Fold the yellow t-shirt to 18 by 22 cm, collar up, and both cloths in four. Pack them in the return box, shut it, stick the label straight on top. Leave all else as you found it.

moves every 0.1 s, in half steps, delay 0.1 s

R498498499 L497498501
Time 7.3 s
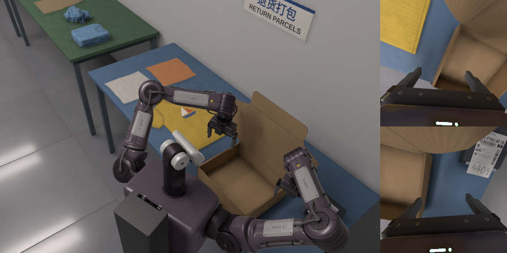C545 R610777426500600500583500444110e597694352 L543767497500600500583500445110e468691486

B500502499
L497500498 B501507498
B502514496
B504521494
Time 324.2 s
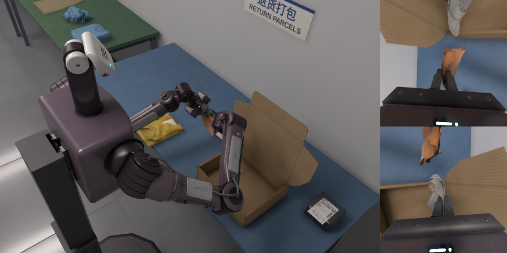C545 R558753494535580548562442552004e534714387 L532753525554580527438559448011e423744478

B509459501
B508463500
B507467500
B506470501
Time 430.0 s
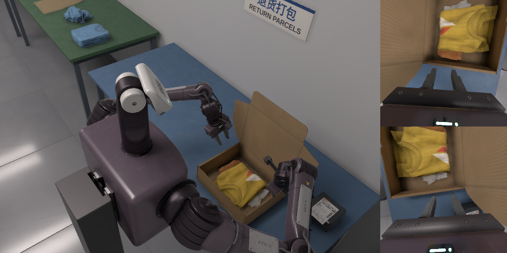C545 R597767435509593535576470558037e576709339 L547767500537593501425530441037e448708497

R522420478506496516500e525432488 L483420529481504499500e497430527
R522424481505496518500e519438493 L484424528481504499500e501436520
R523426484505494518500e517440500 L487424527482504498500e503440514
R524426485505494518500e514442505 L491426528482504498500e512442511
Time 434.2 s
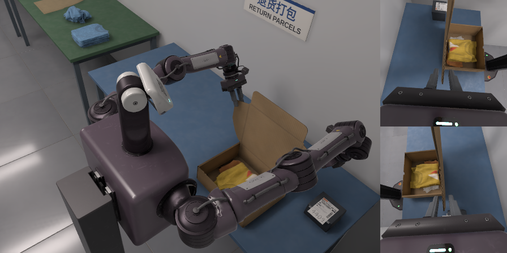C545 R625736447467585542579500562025e576668379 L563736526532585458421499439025e485667489

R488506499 L498506489
L494500494
hold
hold
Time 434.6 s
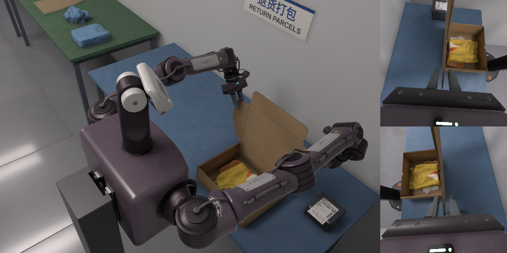C545 R624738448467585542579500561022e576669379 L564738525533585458421500439022e485668489

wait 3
L494496494
hold
L494498494
hold
hold
R493498496500500500497 L494498494500500500497
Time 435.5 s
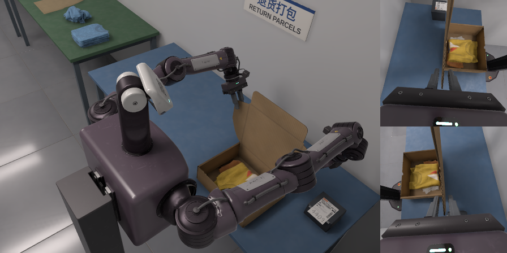C545 R624738448467585542579500561022e576669379 L564738525533585458421500439022e485667489

hold
hold
R492498494503500499497
L493498496500500500497
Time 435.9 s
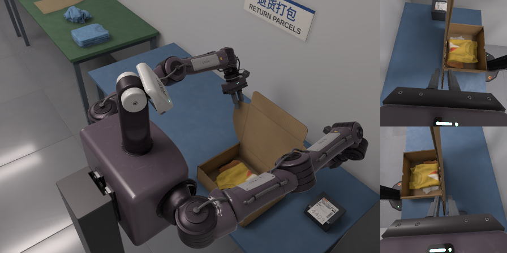C545 R624738448467585541579501561019e575669379 L564738525533585458421500439019e485667489

R494498494500500500497
L494498494500498500497
R492498497500500500497
L495498497500500500497
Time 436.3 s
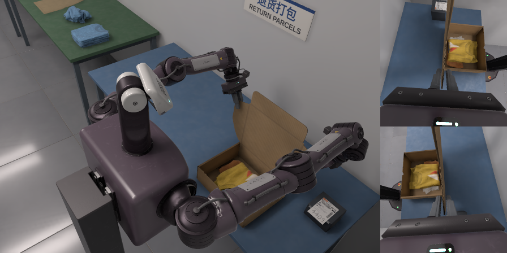C545 R624738448467585542579500562013e576669379 L564738525532585458421500439013e485667489

hold
hold
hold
hold
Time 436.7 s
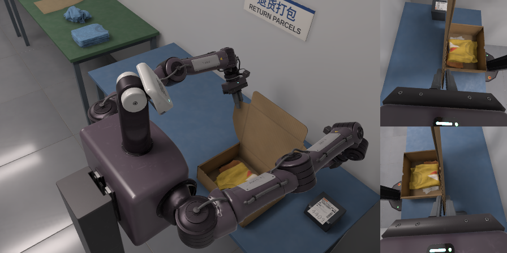C545 R624738448467585542579500562009e576669379 L564738525532585458421500439010e486668489

hold
L494498494500500500503
hold
R494498494500504500500 L494500494501498498500
R493498493501506498500 L492500494501494498500
R490500493501510498500 L492498494500490500497
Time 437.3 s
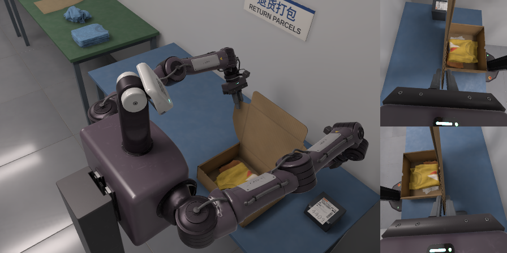C545 R624738448468585542580500560009e576669379 L564738525533585459422500438013e485667489

R488500492500516500500e516504472 L492498494500484500500
R488500489500520500500e521506447 L490498493500480500500
R486500488500522500500e525512437 L490498491500478500500
R486500488500522500500e520516441 L491498489499476502500
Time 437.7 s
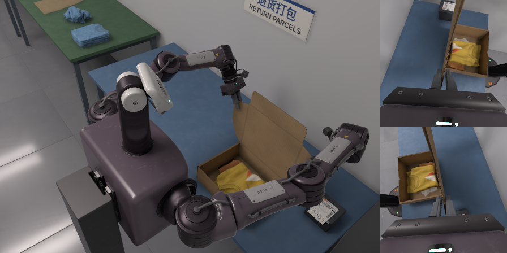C545 R624738447474585546587500550010e580669370 L563738524538585463430500428010e480665493

R487498491500524500500 L490500491499476502500
R486498495500524500500 L488502489500476500500
R486498495500524500497 L490500491500476500497
R485498497502524501508 L490498491500476500507
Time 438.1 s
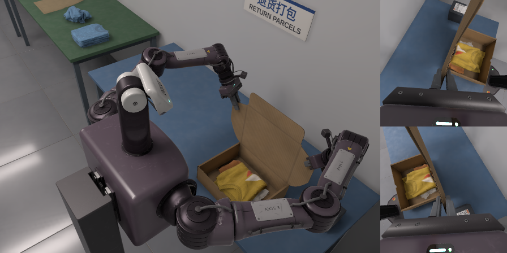C545 R622738445483585550594500533010e584673354 L562738523544585471445500417011e469665499

R487498498502524501500 L492498490501476498500
R487496498500524500500 L495498487501476498500
R488496497501526498500 L493498486498476499500
R486498495501526498500 L493496488498474499500
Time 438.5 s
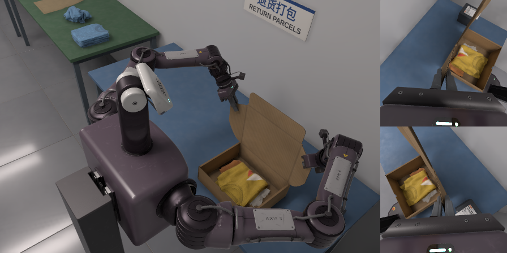C545 R620738445492585552599500515008e585676345 L561738521548585479461500408010e459667503

R485498497500524500500 L496496488501474498500
R484498499500524500500 L496496488501474498500
R484498502500524500500 L495498487500476500500
R484498502502524501500 L497498486500476500500
